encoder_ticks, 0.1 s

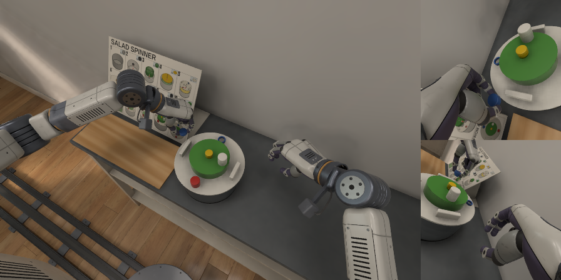R joints 33 46 -27 95 91 -59 -43, 580 -207 198, 17 30 -94, 47 81 34, 27, tips 15 26 124, 24 68 126, 6 68 125, -9 40 66, -21 39 60. L joints 46 35 -48 102 56 -70 2, 564 103 168, -1 0 -100, -69 72 0, 11, tips 15 -28 124, 15 -63 125, 7 -45 63, -10 -42 56, -22 -41 51. Torso joints 811. Base. Camera 241 -194 753, 47 29 -83, 49 -87 -2
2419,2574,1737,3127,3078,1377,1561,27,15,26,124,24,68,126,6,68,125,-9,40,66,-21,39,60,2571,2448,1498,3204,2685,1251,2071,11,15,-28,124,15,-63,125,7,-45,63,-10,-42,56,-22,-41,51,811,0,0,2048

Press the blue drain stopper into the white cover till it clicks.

2418,2574,1738,3127,3079,1378,1561,26,15,25,124,24,68,126,6,68,126,-9,40,66,-21,39,60,2644,2369,1480,3122,2732,1223,1995,0,16,-40,120,17,-50,121,7,-45,63,-10,-42,56,-21,-41,51,811,0,0,2048
